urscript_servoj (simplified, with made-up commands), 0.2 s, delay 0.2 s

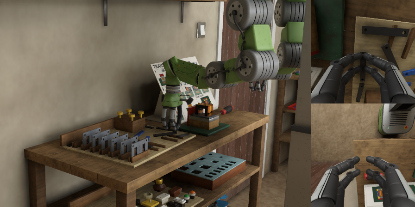R joints 51 -18 71 65 72 -162 -69, 327 -502 137, 0 0 -100, 1 100 0, 14, tips 18 -15 146, 18 15 146, -18 15 147, -18 -15 147. L joints -23 -18 77 34 38 -115 -22, 469 36 31, 0 0 -100, -13 99 0, 1, tips 18 7 145, 18 -10 146, -18 -10 146, -18 10 146. Torso joints 778. Base. Camera -511 1512 536, 57 -79 -22, -81 -59 2
right: servoj([0.8949, -0.3168, 1.2329, 1.1360, 1.2646, -2.8242, -1.1956])
right: rq_move(227)
right: set_thumb([0.018, -0.015, 0.146])
right: set_index([0.018, 0.015, 0.146])
right: set_middle([-0.018, 0.015, 0.147])
right: set_ring([-0.018, -0.015, 0.147])
left: servoj([-0.3929, -0.3078, 1.3469, 0.5961, 0.6625, -1.9986, -0.3827])
left: rq_move(254)
left: set_thumb([0.018, 0.007, 0.145])
left: set_index([0.018, -0.010, 0.146])
left: set_middle([-0.018, -0.010, 0.146])
left: set_ring([-0.018, 0.010, 0.146])
set_torso([0.778])
set_base([0.000, 0.000, 0.0000])

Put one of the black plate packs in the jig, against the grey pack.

right: servoj([0.8960, -0.3170, 1.2326, 1.1363, 1.2649, -2.8242, -1.1965])
right: rq_move(226)
right: set_index([0.018, 0.015, 0.147])
left: servoj([-0.4396, -0.3554, 1.4990, 0.5798, 0.7473, -2.1425, -0.2721])
left: rq_move(255)
left: set_thumb([0.018, -0.005, 0.139])
left: set_index([0.018, 0.011, 0.136])
left: set_middle([-0.018, 0.009, 0.137])
left: set_ring([-0.018, -0.011, 0.136])
set_base([0.000, 0.000, 0.0001])
